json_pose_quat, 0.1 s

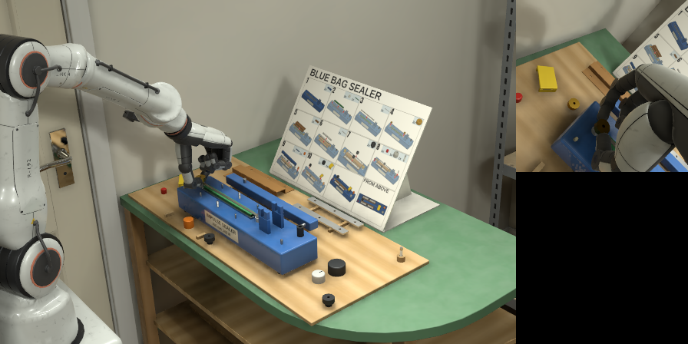R 584 212 77, 2 0 -100, 96 27 2, 5, tips 18 47 155, 31 85 157, 9 63 99, -14 58 88, -31 58 79. Base. Camera -321 -1293 960, 52 73 -44, 80 -60 -5
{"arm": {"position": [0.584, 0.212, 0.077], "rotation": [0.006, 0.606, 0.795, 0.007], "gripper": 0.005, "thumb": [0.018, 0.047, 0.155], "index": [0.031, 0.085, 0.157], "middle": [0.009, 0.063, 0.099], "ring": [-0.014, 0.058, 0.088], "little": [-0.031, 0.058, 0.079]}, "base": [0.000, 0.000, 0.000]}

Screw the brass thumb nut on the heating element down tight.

{"arm": {"rotation": [0.007, 0.606, 0.795, 0.007], "gripper": 0.000, "thumb": [0.026, 0.052, 0.152], "index": [0.027, 0.079, 0.154], "middle": [0.009, 0.063, 0.098], "little": [-0.030, 0.058, 0.079]}}
